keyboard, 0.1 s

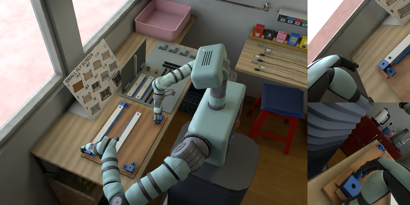R 29 1353 1076, 4 100 -4, -27 -2 -96, 61, tips 13 2 105, 18 76 105, 4 76 105. L -299 1254 769, -9 99 5, 90 10 -42, 81, tips 13 10 103, 18 -89 104, 3 -90 105. Base. Camera 1384, 0 75 66, 100 0 0

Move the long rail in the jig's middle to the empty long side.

R> r3
